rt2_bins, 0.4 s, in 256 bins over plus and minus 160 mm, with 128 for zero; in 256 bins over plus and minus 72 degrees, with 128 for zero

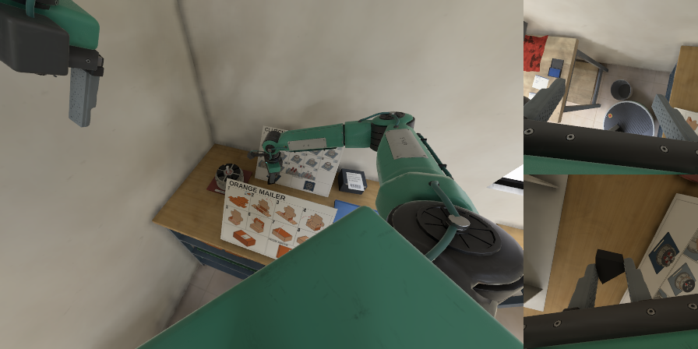R 570 -349 153, 0 0 -100, 95 -32 0, 33. L 378 98 699, 10 59 -80, 64 -66 -40, 110. Base. Head -30 49. Camera 122 -42 794, 57 -33 -75, -50 -87 0

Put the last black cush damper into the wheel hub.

0 185 187 128 128 128 92 191 129 128 128 128 128 128 0 128 128 128 128 128
